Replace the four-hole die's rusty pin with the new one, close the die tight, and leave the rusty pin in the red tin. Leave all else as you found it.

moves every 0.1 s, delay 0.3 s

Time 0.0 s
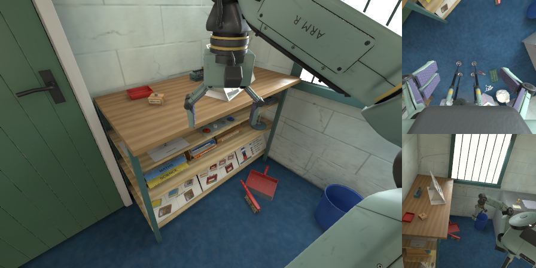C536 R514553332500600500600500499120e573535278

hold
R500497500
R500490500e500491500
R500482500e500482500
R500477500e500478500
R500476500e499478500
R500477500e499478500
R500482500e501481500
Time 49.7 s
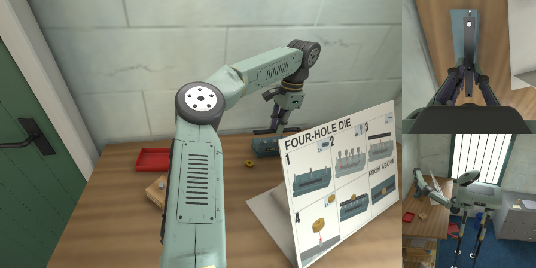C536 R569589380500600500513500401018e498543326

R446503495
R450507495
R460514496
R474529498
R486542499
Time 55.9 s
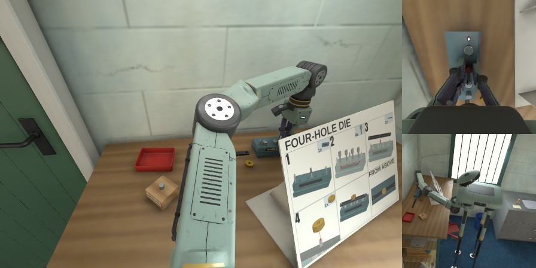C536 R583603382500600500513500401013e510551330

R500486500
R500479500
R500473500
R498466499
R493462498
R480469497
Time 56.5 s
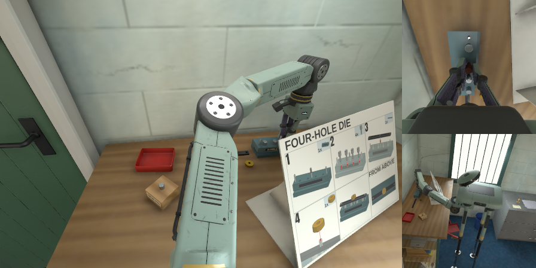C536 R583597382500600500513500401013e511549329

R466481496
R454492495502501502500
R446500493503501503500e446492493
R445505492503502505500e448495491
R442506493504502506500e448502491
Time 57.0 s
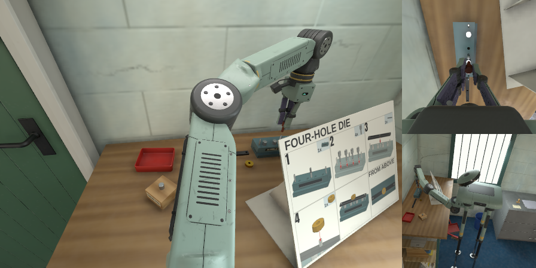C536 R575581380500600500513500401013e506541325

R444505493505502507500e453502489
R444507493505503507500e455501485
R445506493505503507500e456507486
R444506493505502507500e457509484
R444506493505502508500e460503478
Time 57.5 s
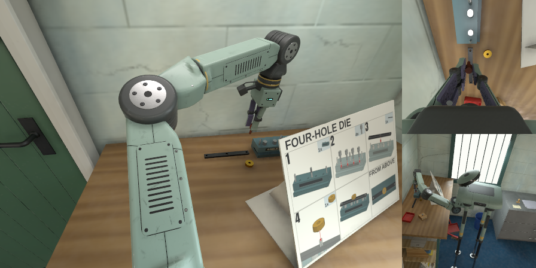C536 R545583376491599509509510401013e477539320

R444506493505502508500
R444506493505502508500
R444506493505503507500
R444506493505503507500
R444507492505502507500e467507468
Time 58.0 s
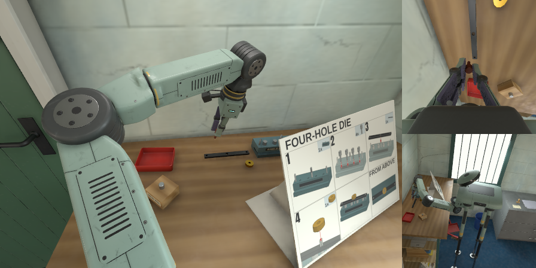C536 R514586372479595521502521402013e454540308

R444509493505502507500e466521473
R445512493504502507500e468524472
R449515494503501506500e474517470
R454516494503501506500e479511470
R467513495503501504500e485509477
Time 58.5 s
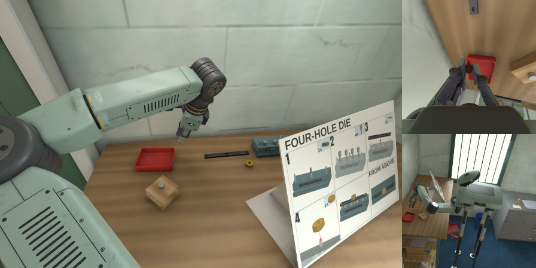C536 R484590368468589531493531405013e435545291

R482509497
R492504499500500501500
R498501500
hold
R500500500
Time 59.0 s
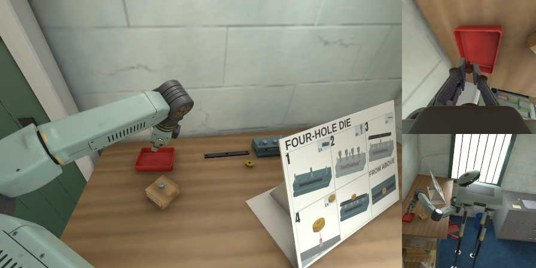C536 R463597366462585536489535407013e425552278

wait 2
R500504500
R500510500
R500517500
R500521500
R500518500
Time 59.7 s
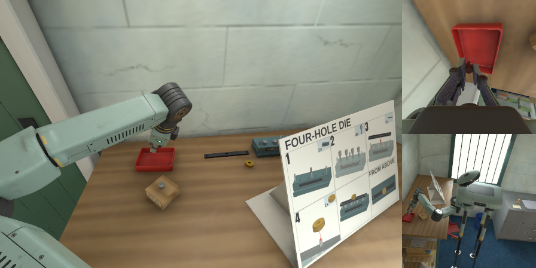C536 R463599366461585536489535407013e424552278

R500512499
R500505500
R500502500
hold
hold
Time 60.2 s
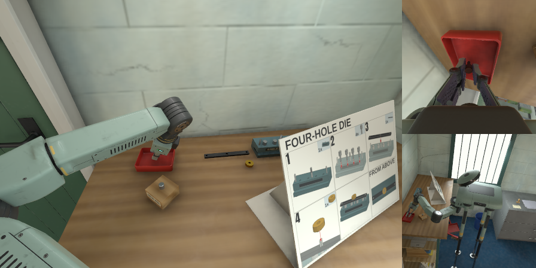C536 R463607366461585536489535407013e423556278

R500500500500500500518
hold
hold
hold
hold
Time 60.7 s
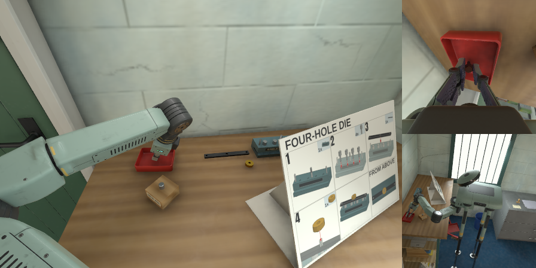C536 R463607366461585536489535407018e423556278

hold
hold
hold
hold
hold
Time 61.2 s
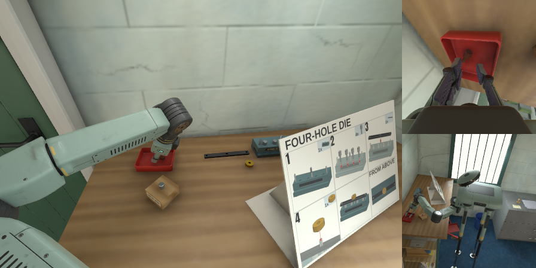C536 R463607366461585536489535407032e423556278

hold
R500493500
R500485500
R501474497499499499500
R502466493498499497500
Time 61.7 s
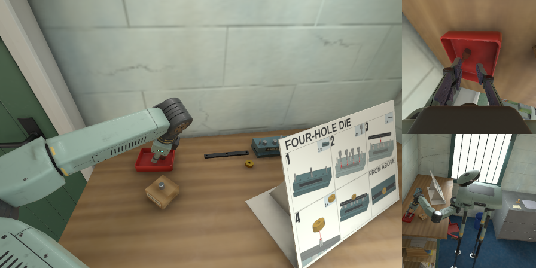C536 R463607366461585536489535407032e423556278

R505470483495498493500
R508481473492496489500
R511491468490495487500
R512498466489495486500
R512501465488495486500
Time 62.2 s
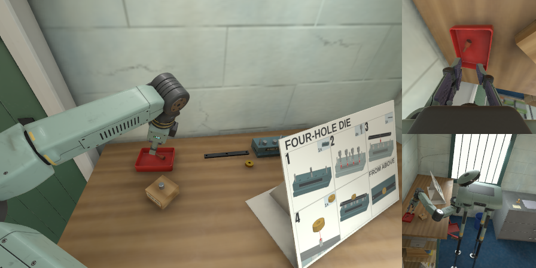C536 R464593360467589531494531405032e424551276

R511502464488495486500e494502484
R512503464488495487500e496495481
R512505465489495488500e496499482
R509507474492496491500
R505507484495498495500
